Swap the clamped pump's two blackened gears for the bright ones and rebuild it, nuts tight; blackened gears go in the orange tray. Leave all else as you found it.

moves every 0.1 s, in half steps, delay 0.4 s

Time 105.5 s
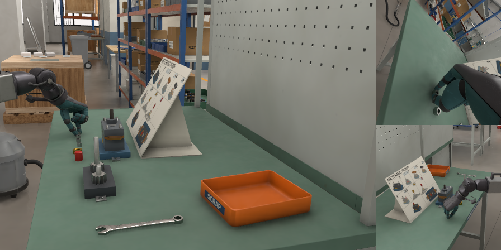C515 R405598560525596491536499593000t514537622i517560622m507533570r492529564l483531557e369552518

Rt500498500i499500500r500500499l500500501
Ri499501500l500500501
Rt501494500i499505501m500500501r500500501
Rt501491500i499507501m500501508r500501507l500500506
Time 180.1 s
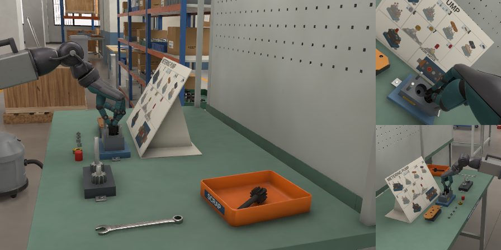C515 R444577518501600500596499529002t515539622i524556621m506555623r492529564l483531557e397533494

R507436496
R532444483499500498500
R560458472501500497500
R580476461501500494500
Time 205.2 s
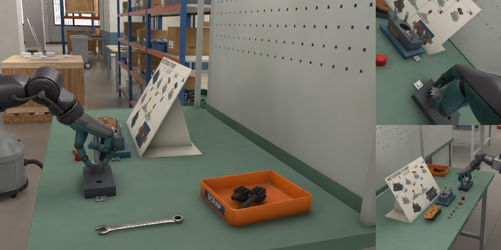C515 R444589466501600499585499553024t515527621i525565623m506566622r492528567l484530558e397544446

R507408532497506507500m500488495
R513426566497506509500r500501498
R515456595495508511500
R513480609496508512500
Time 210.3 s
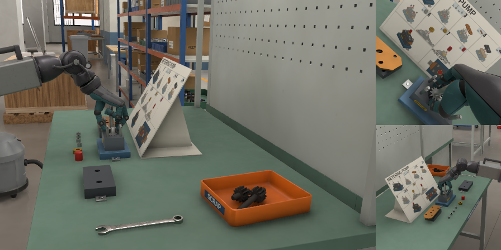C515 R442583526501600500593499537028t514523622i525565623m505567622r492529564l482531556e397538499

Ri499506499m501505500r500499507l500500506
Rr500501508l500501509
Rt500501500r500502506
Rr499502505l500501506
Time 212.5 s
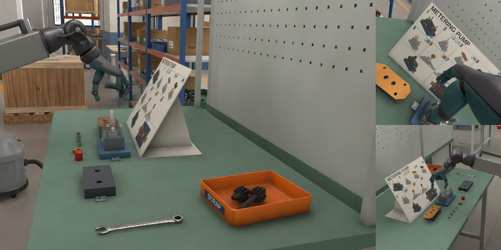C515 R438563547501600499594500535070t515506622i524590623m506590623r492532578l482532570e394521518

R486574536
R494564513
R500540500
R502516496
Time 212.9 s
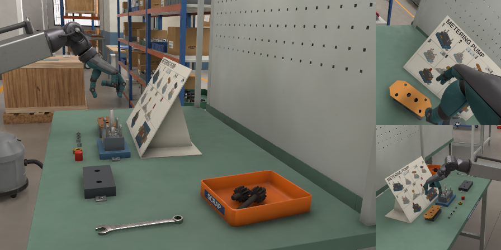C515 R430566569501600499595500531070t515505622i524590623m506590623r492532578l482532570e388523539

hold
R502500499
hold
hold
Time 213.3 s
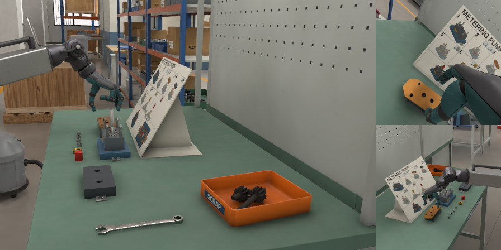C515 R428579574500600500596500530070t515505622i524590623m506590623r492532578l482532570e386534543

hold
R501516497
R502532496501500497500
R502540496
R501538497
R501534497
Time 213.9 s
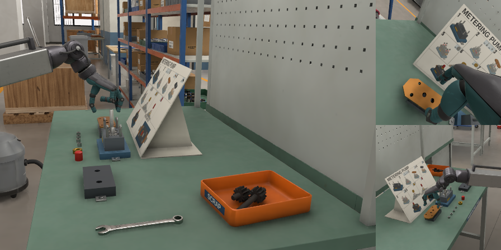C515 R428580574500600500595500530070t515505622i524590623m506590623r492532578l482532570e386535543

R501526497
hold
R502504499
hold
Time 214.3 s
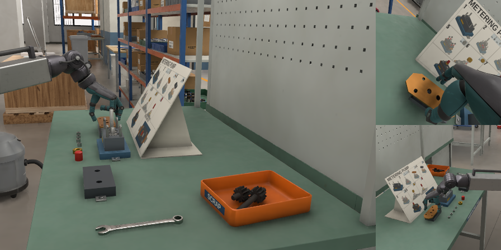C515 R428588574501600500595499530070t515505622i524590623m506590623r492532578l482532570e386542542

hold
Rt500503500m500498500
Rt500506500i500496500m500495500
hold
Ri500495500m500495500
Ri500495500m500495500
Ri500494500m500495500
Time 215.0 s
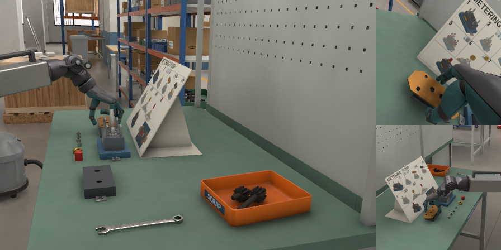C515 R428591574501600500595499530070t515505622i524590623m506590623r492532578l482532570e386545542

Rt500501500i500494500m500495500
Rt500503500i500499500m500499500
Rt500505499i500497500m500497499
Rt501517497i499492500m500492498r500499496l501500497
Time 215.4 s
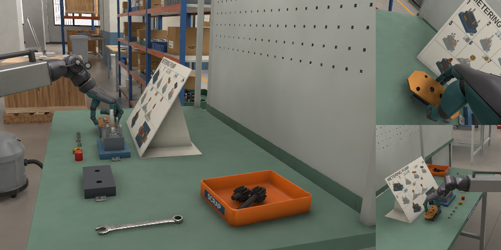C515 R428591574501600500595499530058t515511622i524584623m506584623r492532578l482532570e386545542

Rt502528494i499485499m500485497l502499496
Rt502530493i498484499m500484497r500499496
Rt502531492i499482498m499483496r500499496l502499496
Rm499483496r500499496l501499496
Rt503531492r500499496
Rr500499496l501499496
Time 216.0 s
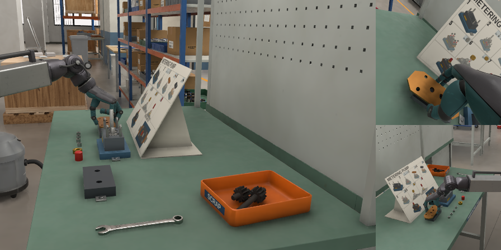C515 R428591574501600500595499530053t515513622i524580623m506581623r492531575l483532567e386545542

Ri498483498r500499496l501500496
R502496496
R502480496r500499496
R502456499r500499496l500501498
R502426499
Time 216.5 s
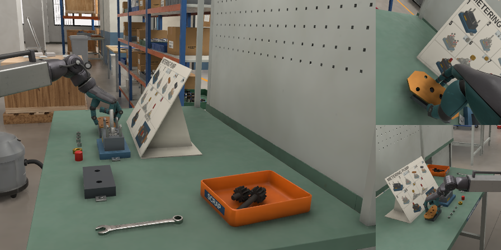C515 R428591574501600500595499530052t515513622i524580623m506580623r492530571l483530562e386545542

R502402496
R508396480t502531491r500500497
R518404462
R529432435
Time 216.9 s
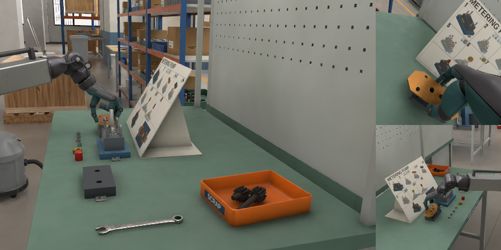C515 R428587573501600500595499530052t515513622i524580623m506580623r492528567l484530558e386541542

R538464412500502500500
R541488399
R537496396
R534496396
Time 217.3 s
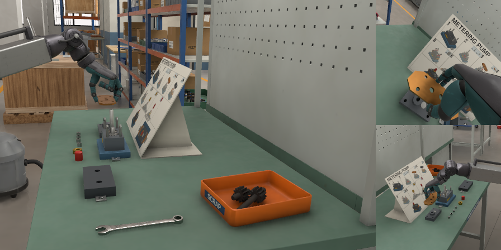C515 R429567570501600500596499530052t515513622i524580623m506580623r492528565l483531557e387524539

R529496396
R525498397
R519502403
R513510426
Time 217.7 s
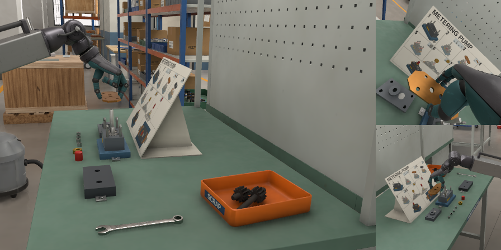C515 R436563552501600500596499529052t515513622i524580623m506580623r492528565l483531557e393521521

R510514450
R505510475
hold
R502498499
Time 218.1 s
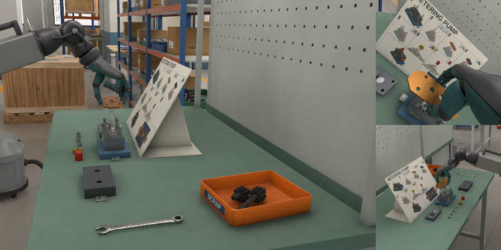C515 R442563531501600501596498529052t515513622i524580623m506580623r492528565l483531557e396522503

hold
hold
Rt501531491r499501498
hold
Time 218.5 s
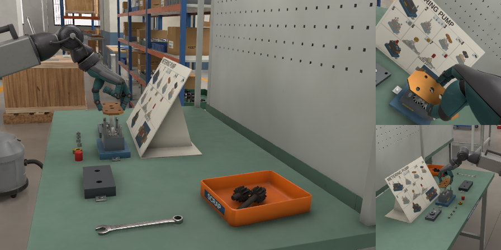C515 R443566522501600500596499529052t515513622i524580623m506580623r492528565l483531557e397524497

hold
R499500498
R499504498500498500500
R500508500
R502508499
R502504499
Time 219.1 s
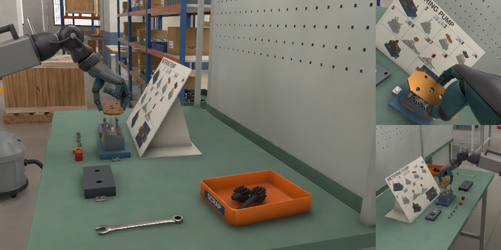C515 R443566522501600500596499529052t515513622i524580623m506580623r492529564l483531557e397524497

R501500497
hold
hold
R501508497
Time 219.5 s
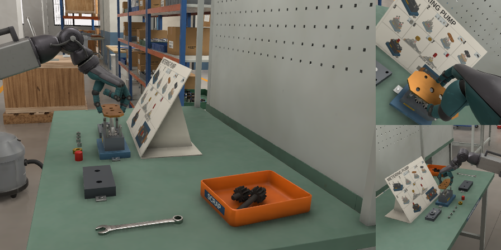C515 R443568522501600500595499530052t515513622i524580623m506580623r492529564l483531557e397526497

R501520497
R501526497
R502522499
R502514499
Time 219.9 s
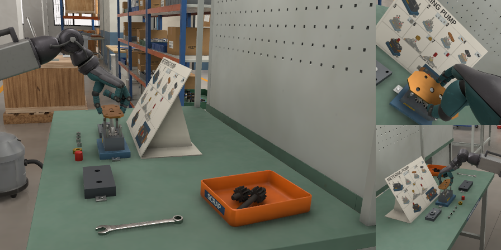C515 R443568522502600500596498530052t515513622i524580623m506580623r492529564l483531557e397526497

R501510497
R501508497
R501506497
R501506497
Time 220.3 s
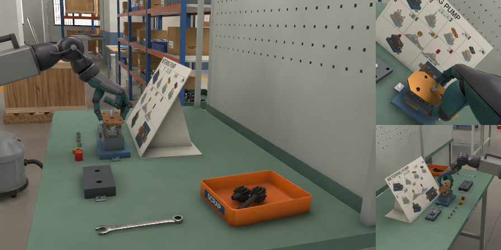C515 R443574522502600500595499530052t515513622i524580623m506580623r492529564l483531557e396530497

R502508499
R500506500
R498504501
R499502498
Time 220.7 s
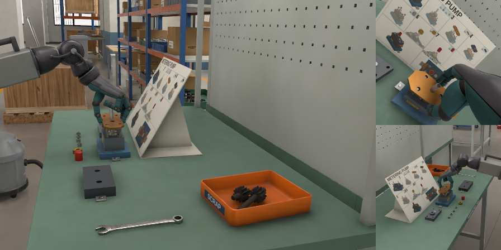C515 R443576522501600500596499530052t515513622i524580623m506580623r492529564l483531557e396532497

R498500494
R503500493
R507500496
R504500499
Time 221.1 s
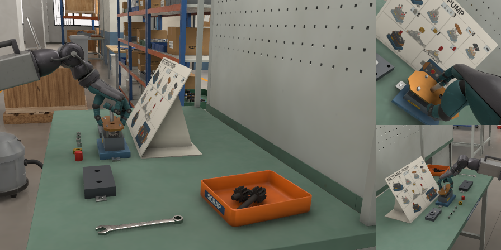C515 R443578522502600500596499529052t515514622i523580623m506581623r492529564l483531557e396534497

R501498502
R497500499
R496500498
R499498496
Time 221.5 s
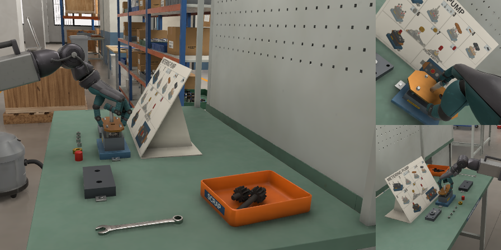C515 R443578522501600500596499530052t515514622i524581623m506581623r492529564l483531557e396534497

R503498493
R502498496
R502500499
hold
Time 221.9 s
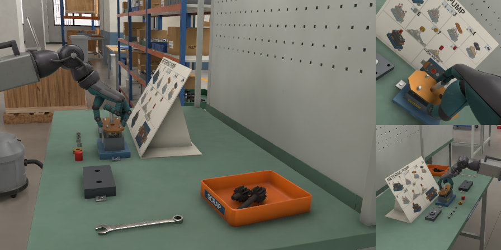C515 R443579522502600500596498529052t515514622i523581623m506581623r492529564l483531557e396535497

hold
hold
hold
R501506497
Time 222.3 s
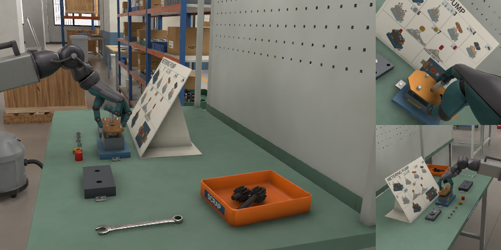C515 R443579522501600500596499530052t515514622i524581623m506581623r492529564l483531557e396535497

R501516497
R502520499t500530492m500483496
R502516499
R501510497
R501506497
R501502497
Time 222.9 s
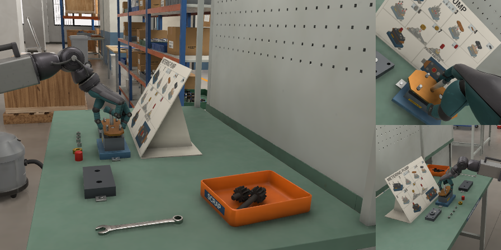C515 R443581522501600500596499530052t515514622i524581623m506581623r492529564l483531557e396537497

hold
hold
R501500497t500516497i500491499m500491498r500500499
Rt499500500i500501500m500501500r500500499l500500499
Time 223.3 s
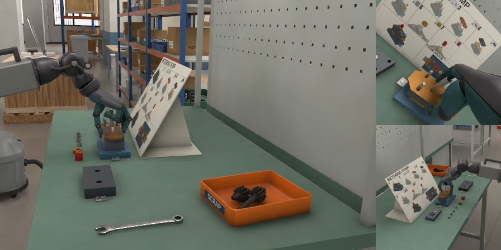C515 R443584522502600500596499529052t515514622i524581623m506581623r492529564l483531557e396540497

R501498497t500499500r499500500l499500500
Rr499500500l500500501
Rt500499500i499500500m500501500r500501500l501500501
Ri500501500r501500500l501500500
Rt500495500i500504500m500505500l501500501
Rt500493500i500506500m500507500r500500506l500500506
Rt500493500i500508500m500507500r499501507l500500509
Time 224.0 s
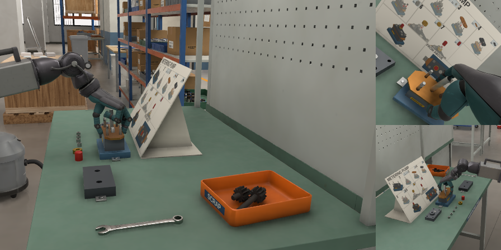C515 R443584522501600500596499530057t515511622i524583623m506583623r491529565l482531557e396540497

R502496499i500504500l500501510
R502476499r500501503l500501505
R502452499r500501503l500502504
R502424499t500500499r500501503l500501502
R501408504l500501502
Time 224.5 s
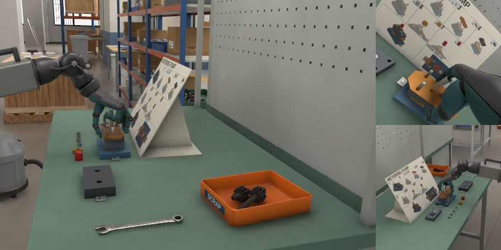C515 R443584522502600500595499530070t515505622i524589623m506590623r492529569l482531561e396540497

R495422532r499501503l500500502
R490452564
R484476588r500500502
R479492595l500500502
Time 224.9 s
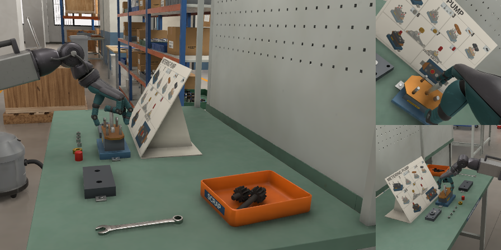C515 R443577522502600500595498530073t515503622i524591623m506591623r492530574l482532567e396532497

R476500598
R472500598
R467502599501502502500
R466510593
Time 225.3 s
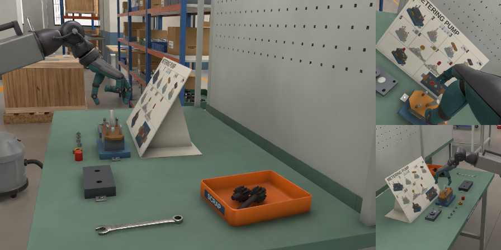C515 R441563532502600500596499529072t515504622i524591623m506591623r491531578l482532569e395521508

R468534582
R473558564
R486578536
R494584513
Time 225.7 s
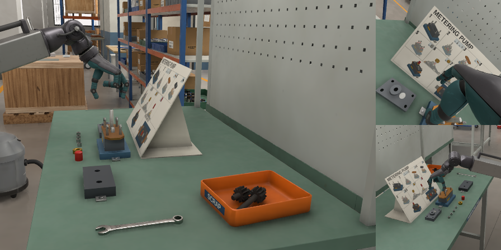C515 R435563556501600500596499529073t515504622i524591623m506591623r492531578l482532570e391521527

R500572500
R502550499
R502524499
hold
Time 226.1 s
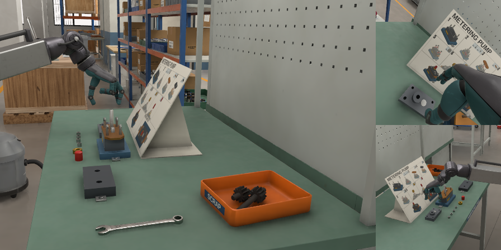C515 R429572569501600500596499529073t515504622i524591623m506591623r492531578l482532570e387530540

hold
hold
hold
R502516496
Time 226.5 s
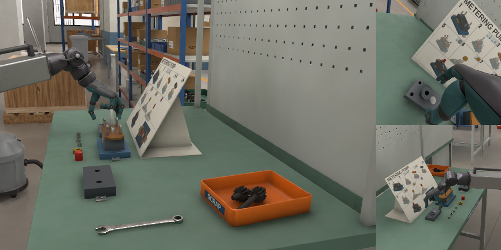C515 R429586570501600500596499529073t515504622i524591623m506591623r492531578l482532570e386540540

R502534496
R503540498
R502538499
R501534497
R502526499
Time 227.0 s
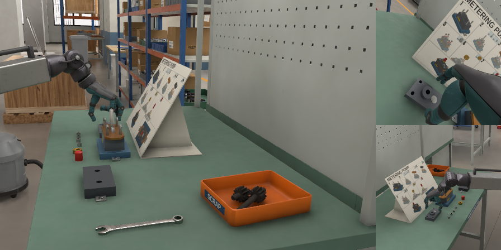C515 R429588570501600500596499529073t515504622i524591623m506591623r492531578l482532570e386541539

R502516499
hold
hold
hold
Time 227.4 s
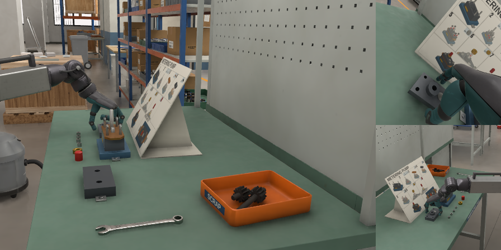C515 R429595570501600500596499529073t515504622i524591623m506591623r492531578l482532570e386548539

hold
Ri500499500m500499499
Rt500503500i500495500m500496499
Rm500495500
Rt500503500i500493500m500495500
Rt500503500i500493500m500495500
Rt500503500i500493500m500495500
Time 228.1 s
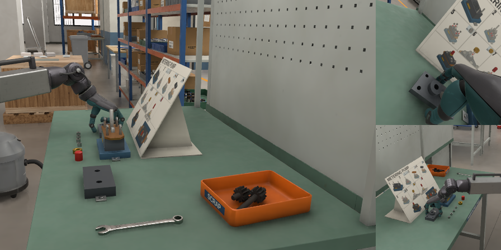C515 R429598570501600500596499529072t515504622i524590623m506591623r492531578l482532570e386550539

Rt500503500i500493500m500495500
Rt500503500i500499500m500495500
Rt500503500m500499500
Rt500504500m500501500
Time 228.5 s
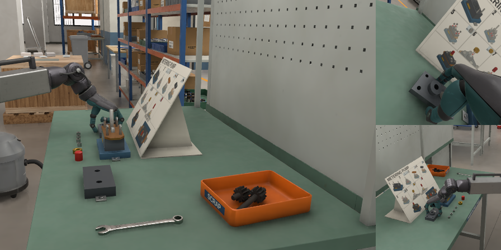C515 R429598570501600500596499529061t515508622i524582623m506584623r492531578l482532570e386550539

Rt500507500i500494500m500496499r500500499l501500500
Rt501521496i499485499m500486497r500499496l501500497
Rt503535490i498477497m499478494l502499496
Rt503538488i498476497m499478494r500499496
Rt504539487i498475496m499477494r500499496l502499496
Rt504539487r500499496l501499496
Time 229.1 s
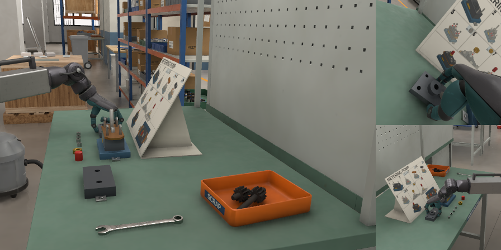C515 R429598570501600500596499529056t515512622i524582623m506583623r492531578l482532570e386550539

Rr500499496
Rr500499496l501499496
Rr500499496
R501496497
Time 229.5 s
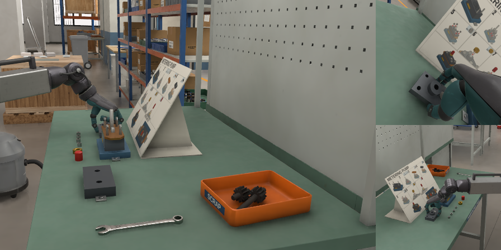C515 R429598570501600500596499529052t515514622i524580623m506580623r492530574l483531566e386550539

R501482497r500499496l500500498
R501460497
R502430499
R502402499t503540486r500500497l500501499
R501388497
